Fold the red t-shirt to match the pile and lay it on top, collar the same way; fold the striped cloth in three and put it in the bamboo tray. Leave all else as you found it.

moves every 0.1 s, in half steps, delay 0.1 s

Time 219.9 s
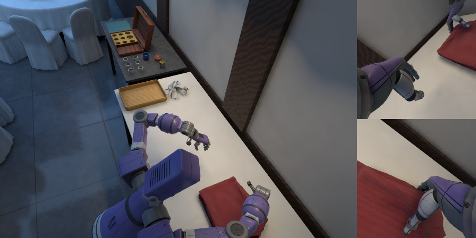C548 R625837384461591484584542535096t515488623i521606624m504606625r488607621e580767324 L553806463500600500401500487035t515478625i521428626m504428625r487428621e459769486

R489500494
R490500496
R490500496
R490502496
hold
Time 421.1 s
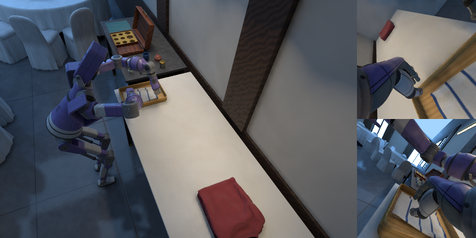C548 R417824594487591539472459587026t515527624i521567625m504567625r488567622e443753492 L468824614513596526466479592020t515470625i521436626m504436626r487436622e389780650

hold
Re501508496
hold
Re501506496
hold
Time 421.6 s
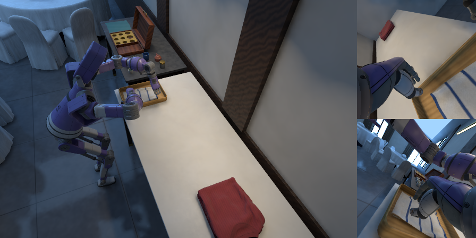C548 R417824594487591539472459587026t515527624i521567625m504567625r488567622e443755491 L468824614513596526466479592020t515470625i521436626m504436626r487436622e389780650

Re501508496
hold
Re501508496
hold
Re501512496
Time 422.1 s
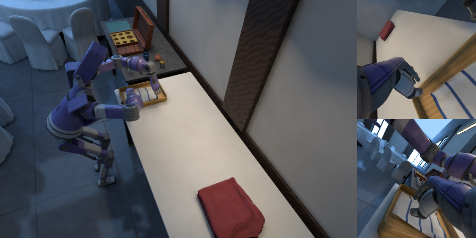C548 R417823594487591539472459587026t515527624i521567625m504567625r488567622e444757490 L468823614513596526466479592020t515470625i521436626m504436626r487436622e389780650

R501500499t500496500i500504500m500504500r500505500 L497498500499498501500t500503500i500497500m500497500r500496500e496492504
R504494490499502499500t500490500i500510500m500510500r500510500e497498483 L492482497497498500500t500509500i500492500m500491500r500491500
R509486483499504496500t500485500i500515500m500515500r500512500 L487470496499498499500t500514500i500486500m500486500r500486500
R510482479500504494500t500482500i500517500m500517500r500514500 L484464496499496499500t500517500i500483500m500483500r501484500
R511484477500502494500t500482500i500518500m500518500r500516500 L483462497496496499500t500518500i500482500m500482500r500482500
